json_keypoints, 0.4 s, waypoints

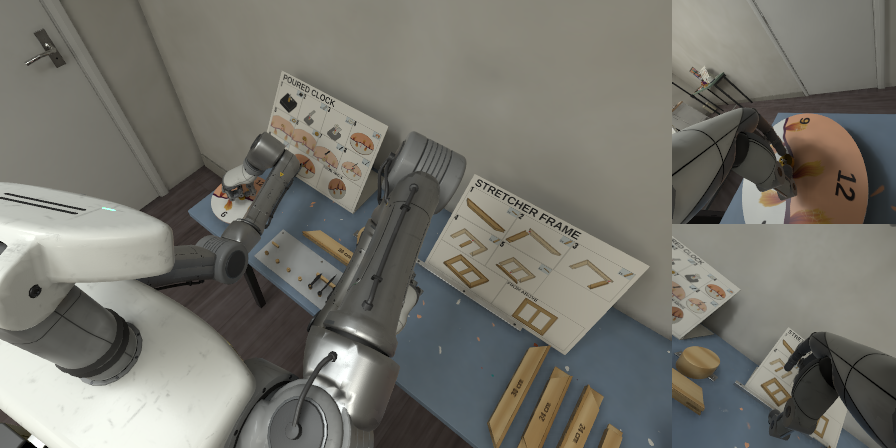R 457 -232 192, 52 -9 -85, 84 -11 52, 41, tips 12 11 130, 16 90 132, 6 47 80, -11 44 72. L 598 354 50, -1 0 -100, 59 -81 -1, 7, tips 17 -34 122, 19 -67 123, 7 -47 75, -11 -44 66. Base. Camera 65 -276 1004, 50 27 -82, 47 -88 -1
{"right": {"points": [395.0, -221.2, 293.9, 431.2, -228.4, 175.7, 483.0, -235.4, 207.9], "thumb": [12.4, 11.0, 130.3], "index": [16.4, 90.5, 131.8], "middle": [6.3, 46.6, 80.5], "ring": [-11.0, 43.6, 71.7]}, "left": {"points": [598.8, 354.0, 169.9, 606.0, 343.6, 49.8, 590.2, 365.0, 49.9], "thumb": [17.1, -34.4, 121.8], "index": [18.8, -67.5, 123.1], "middle": [7.0, -47.0, 74.7], "ring": [-10.9, -43.6, 66.2]}, "base": [0.0, 0.0, 0.000]}

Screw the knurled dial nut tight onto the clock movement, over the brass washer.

{"right": {"points": [394.8, -219.8, 294.0, 431.2, -227.2, 175.9, 482.8, -234.1, 208.1], "thumb": [12.0, 11.0, 130.3], "index": [16.9, 90.4, 131.4], "ring": [-11.0, 43.6, 71.8]}, "left": {"points": [597.6, 355.0, 166.9, 594.7, 345.1, 47.0, 599.7, 364.4, 46.9], "thumb": [17.0, -40.4, 119.8], "index": [19.5, -61.5, 120.2], "middle": [7.0, -47.0, 70.8], "ring": [-10.9, -44.6, 63.2]}, "base": [-0.1, -0.2, 0.000]}
